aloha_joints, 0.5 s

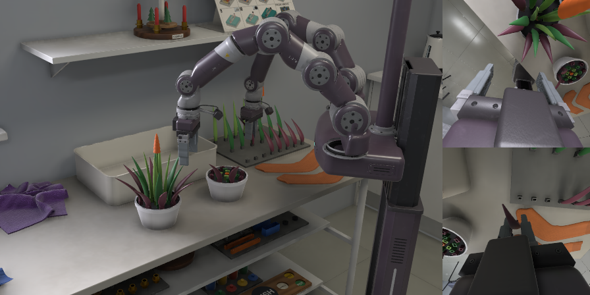R joints 21 33 31 95 -3 19 5, 414 -328 143, 2 -3 -100, -39 -92 2, 22. L joints 6 39 4 86 0 50 -6, 524 237 284, 0 0 -100, 0 -100 0, 94. Torso joints 794. Base. Camera 143 1649 922, 18 -90 -39, -98 -20 2
[0.104, 0.677, 0.074, 1.510, -0.002, 0.881, -0.103, 1.00, 0.365, 0.577, 0.544, 1.663, -0.052, 0.327, 0.086, 0.23, 0.794, 0.000, 0.000, 0.000]

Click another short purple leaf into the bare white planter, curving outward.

[0.105, 0.676, 0.074, 1.511, -0.001, 0.880, -0.104, 1.00, 0.011, 0.572, 0.487, 1.614, -0.007, 0.444, -0.010, 0.00, 0.794, 0.000, 0.000, 0.000]
